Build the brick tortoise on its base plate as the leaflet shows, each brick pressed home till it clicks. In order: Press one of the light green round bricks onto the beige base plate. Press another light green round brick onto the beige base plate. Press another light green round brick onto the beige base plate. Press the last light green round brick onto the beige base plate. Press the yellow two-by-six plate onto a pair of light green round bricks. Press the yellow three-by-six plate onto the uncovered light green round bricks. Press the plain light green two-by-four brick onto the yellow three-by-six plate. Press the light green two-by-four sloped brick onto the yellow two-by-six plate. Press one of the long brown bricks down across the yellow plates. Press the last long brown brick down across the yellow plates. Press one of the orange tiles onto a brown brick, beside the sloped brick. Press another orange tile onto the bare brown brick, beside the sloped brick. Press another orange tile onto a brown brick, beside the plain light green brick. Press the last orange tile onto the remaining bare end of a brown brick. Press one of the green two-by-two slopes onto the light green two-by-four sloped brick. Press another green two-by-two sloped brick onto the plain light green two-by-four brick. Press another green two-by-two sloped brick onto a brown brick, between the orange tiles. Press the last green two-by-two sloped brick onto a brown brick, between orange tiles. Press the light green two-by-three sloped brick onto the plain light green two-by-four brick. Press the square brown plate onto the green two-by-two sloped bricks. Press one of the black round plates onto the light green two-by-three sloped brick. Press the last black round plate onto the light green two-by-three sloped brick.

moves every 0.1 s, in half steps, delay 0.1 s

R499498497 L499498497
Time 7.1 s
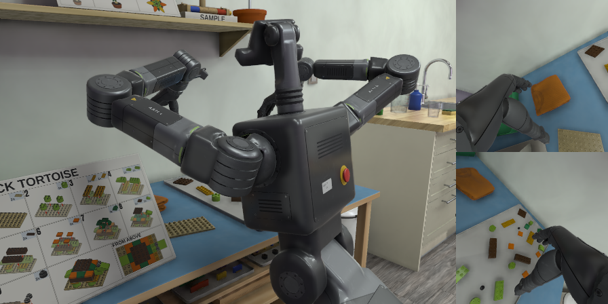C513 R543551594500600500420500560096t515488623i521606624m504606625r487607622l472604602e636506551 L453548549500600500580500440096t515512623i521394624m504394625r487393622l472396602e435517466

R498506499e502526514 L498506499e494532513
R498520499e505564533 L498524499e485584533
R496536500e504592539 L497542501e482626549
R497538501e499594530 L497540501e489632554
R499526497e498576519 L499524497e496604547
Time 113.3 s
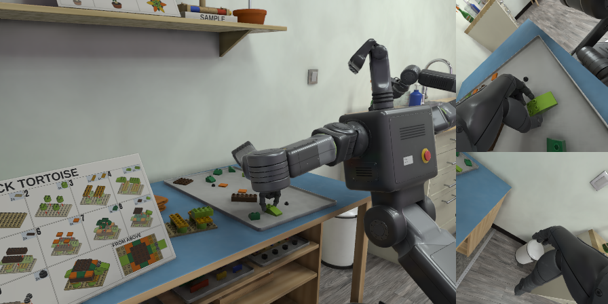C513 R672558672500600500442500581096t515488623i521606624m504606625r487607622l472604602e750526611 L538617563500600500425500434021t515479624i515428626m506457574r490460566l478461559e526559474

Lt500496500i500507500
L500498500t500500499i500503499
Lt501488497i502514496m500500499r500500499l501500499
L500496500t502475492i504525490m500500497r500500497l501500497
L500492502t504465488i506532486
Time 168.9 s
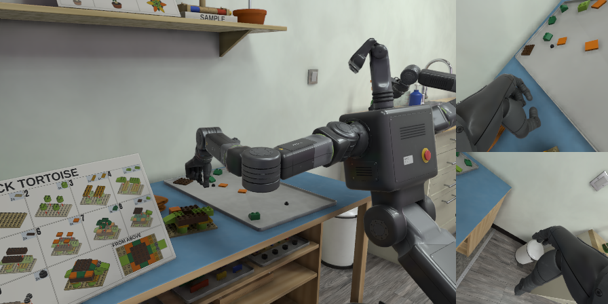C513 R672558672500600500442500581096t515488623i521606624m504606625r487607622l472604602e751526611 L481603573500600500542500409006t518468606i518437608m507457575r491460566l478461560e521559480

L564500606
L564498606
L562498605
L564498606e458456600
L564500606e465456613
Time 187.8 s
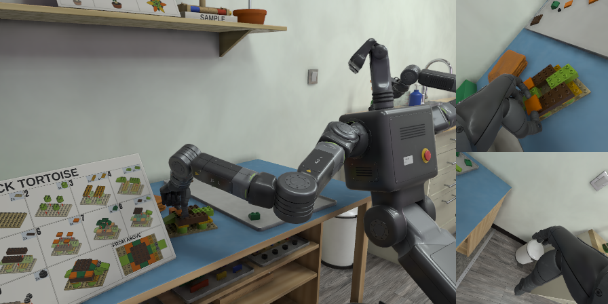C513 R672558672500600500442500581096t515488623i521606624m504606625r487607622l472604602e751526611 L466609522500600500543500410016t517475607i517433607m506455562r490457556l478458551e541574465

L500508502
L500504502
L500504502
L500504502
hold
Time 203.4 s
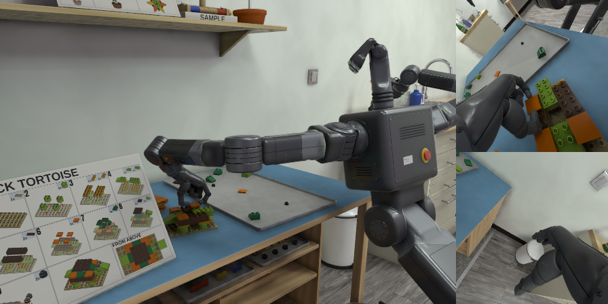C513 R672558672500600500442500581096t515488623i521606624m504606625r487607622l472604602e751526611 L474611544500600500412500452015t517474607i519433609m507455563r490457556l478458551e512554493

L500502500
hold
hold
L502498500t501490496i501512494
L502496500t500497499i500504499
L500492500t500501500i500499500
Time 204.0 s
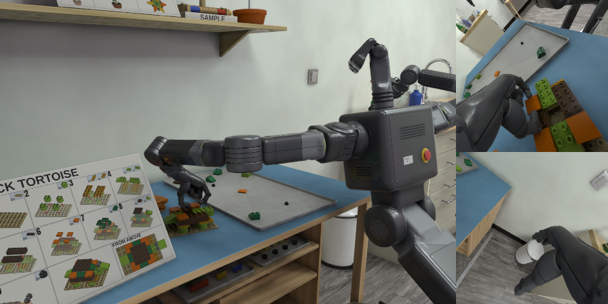C513 R672558672500600500442500581096t515488623i521606624m504606625r487607622l472604602e751526611 L475611544500600500412500452015t517475607i518433608m507455563r490457556l478458551e512554493

L500488502t500502500
L500486502t500503500i500498500
L500486502t501497500i499501499m500501512r500502510l501503509
L500486502t501491500
L500490502t501494499i500504498m500501509l501502507
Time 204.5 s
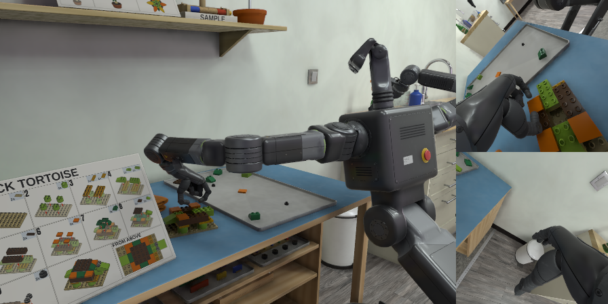C513 R672558672500600500442500581096t515488623i521606624m504606625r487607622l472604602e751526611 L474609544500600500412500452016t517475607i518432608m507457568r490459561l479460555e512554493

Lt501494497i501508497m499500500r500500501l500499500
L502500500t500500499i500504501m500500501r500500501l500500501
L502502500i500503501l500500501
L502504500t500500502i500503502
L500504502t500498501i500503500
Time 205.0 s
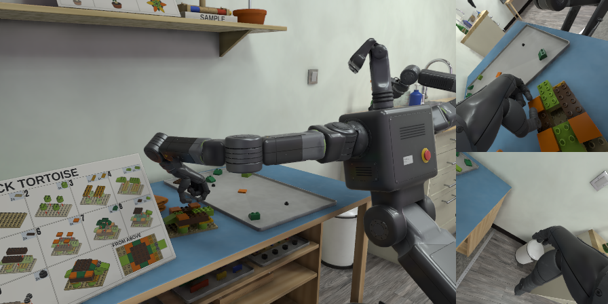C513 R672558672500600500442500581096t515488623i521606624m504606625r487607622l472604602e751526611 L475608544500600500412500452007t517469606i518438608m507457574r490460566l479461560e512554493

L500504502t500496501
L500506502t500495498i501505498m500500499r500500499l500500499
L500510500t500499500i500501500m499500500
L500512500t500498499i500503499m500500499
L500514500t500501501i500498501m500500501
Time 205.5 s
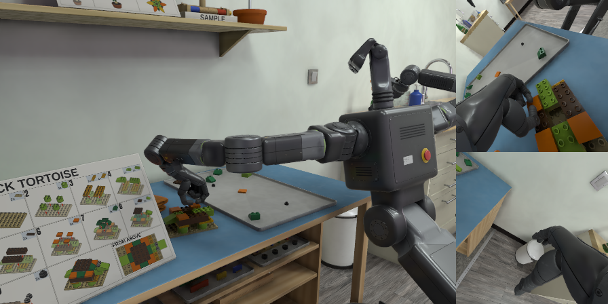C513 R672558672500600500442500581096t515488623i521606624m504606625r487607622l472604602e751526611 L475610544501600500412501452000t518465605i519443607m506457574r490460566l478461559e512554493

L500518500i499497502r500500501l501500501
L500520500
Lt500502502i499496502
Li499495503
Lt500502503i499494504
hold
Li498494505
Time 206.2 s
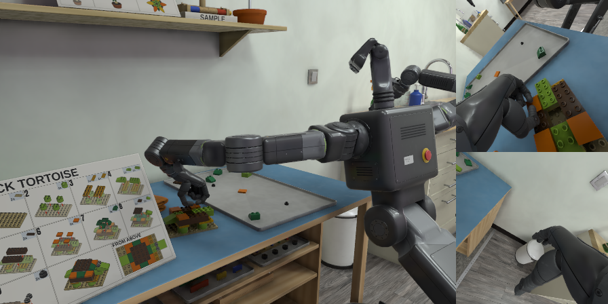C513 R672558672500600500442500581096t515488623i521606624m504606625r487607622l472604602e751526611 L475611545500600500412501452000t518464605i519443605m506457575r490460567l479461560e512554493

L500510500t500503504i498493506
L500498500
L500484502t500503504i498492506
L501466504t500503503
L514458523500506500500t500505500i499492501m500500499
L533462552500516500500t499509498i499493497
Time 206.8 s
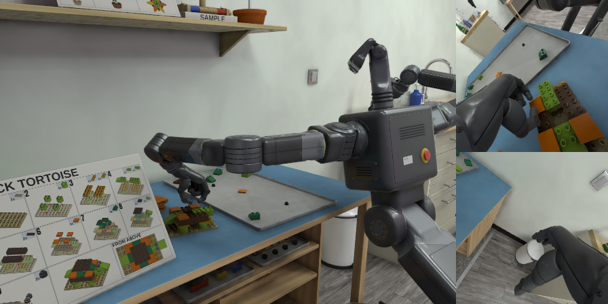C513 R672558672500600500442500581096t515488623i521606624m504606625r487607622l472604602e751526611 L475607545501600500412500452007t518468609i517435612m506457575r490460567l479461560e512554493

L550476581500524500500t499511498i499491496
L558488597500528500500t499510499e476480545
L562496605500530500500e474474557
L562498607500532500500t500503499
L564500604500532500500
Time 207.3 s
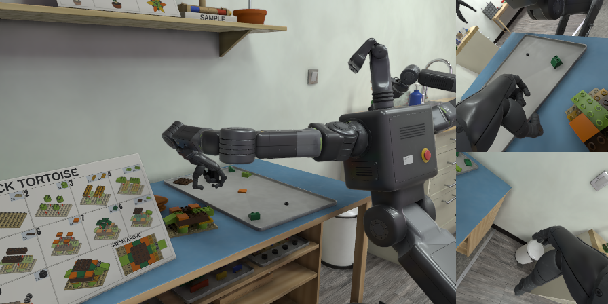C513 R672558672500600500442500581096t515488623i521606624m504606625r487607622l472604602e751526611 L487603566500600500404500472024t517480607i516425608m507457574r490460567l479461560e508550501

L564500606502532500500
L564498604502530500500
L563498604500530500500e486482596
L563498604500530500500e491480603
L563498604500530500500
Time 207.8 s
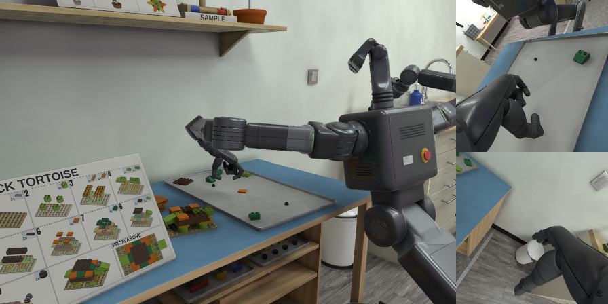C513 R672558672500600500442500581096t515488623i521606624m504606625r487607622l472604602e751526611 L503603592500600499400500499025t517481606i516425608m507457574r490460567l479461560e503546522

L563502602502530500500
L560508599502530500500
L547526579502524500500e513506598
L530548548500516500500e511514565
L512558518e505522530
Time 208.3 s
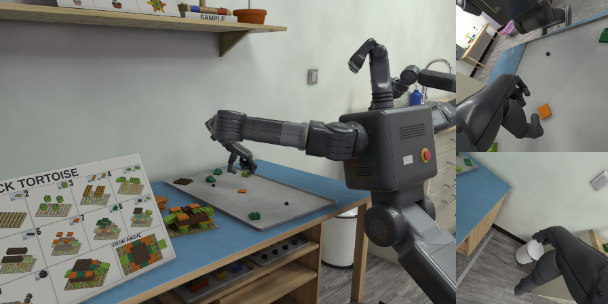C513 R672558672500600500442500581096t515488623i521606624m504606625r487607622l472604602e751526611 L516606615500600499402500522025t517481606i516425608m507457574r490460567l479461560e504545549

L502552501e500524510
L500532498e500514500
L500514498
hold
hold
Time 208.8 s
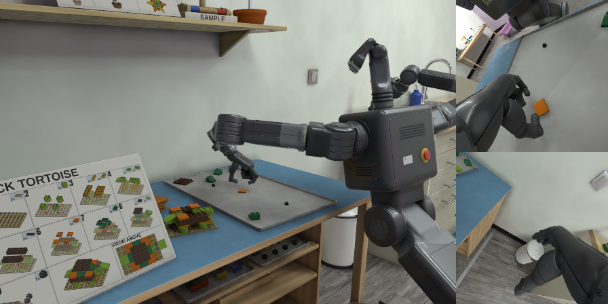C513 R672558672500600500442500581096t515488623i521606624m504606625r487607622l472604602e751526611 L517616616500600499403500524025t517481606i516425608m507457574r490460567l479461560e505549553

hold
hold
hold
L499498496
hold
L499498496
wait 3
L501520498
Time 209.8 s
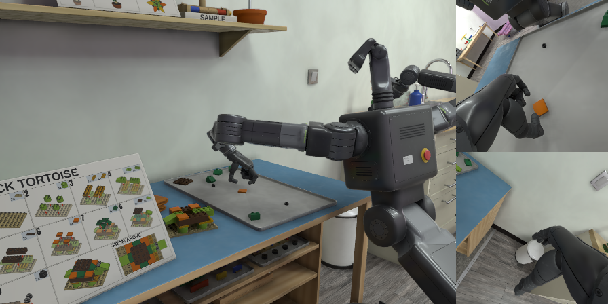C513 R672558672500600500442500581096t515488623i521606624m504606625r487607622l472604602e751526611 L517616616500600499403500524025t517481606i516425608m507457574r490460567l479461560e504549553

L501540498
L500544498
L500530500502500500500
L500518500
L501510498t500498500i501503500
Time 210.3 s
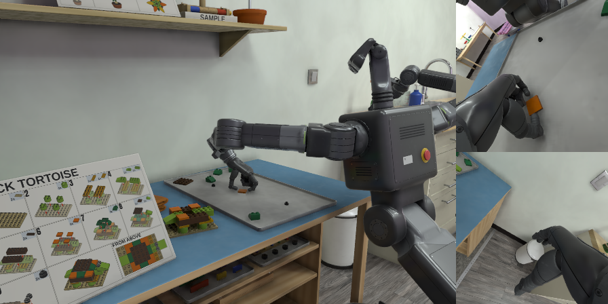C513 R672558672500600500442500581096t515488623i521606624m504606625r487607622l472604602e751526611 L517623616500600500403500523025t517481606i516425608m507457574r490460567l479461560e505553554

L500504498t500496500i501505500
hold
Lt500497500i500505500
Li500504500
Lt500497500i500504500
